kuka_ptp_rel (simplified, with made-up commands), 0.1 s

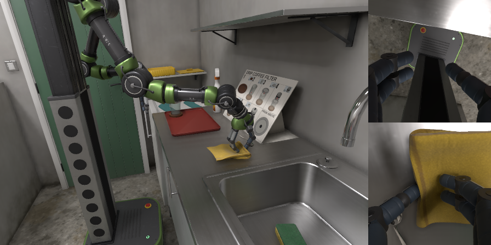R joints 18 19 66 17 -50 152, 623 -372 18, -2 0 -100, -100 -5 2, 24, tips 0 -20 145, 12 20 147, -12 21 146. L joints -21 -37 130 35 -73 116, 233 99 83, 0 0 -100, 17 -98 0, 40, tips 0 29 145, 12 -28 146, -12 -28 147. Torso joints 816. Base. Camera 295 -1123 453, 12 92 -36, 99 -15 -6

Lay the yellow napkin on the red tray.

R: GRIP(15.3)
R: SET_thumb({thumb_x 0.0, thumb_y 1.5, thumb_z 0.0})
R: SET_index({index_x 0.0, index_y -1.3, index_z 0.0})
R: SET_middle({middle_x 0.0, middle_y -1.2, middle_z 0.0})
L: GRIP(40.3)
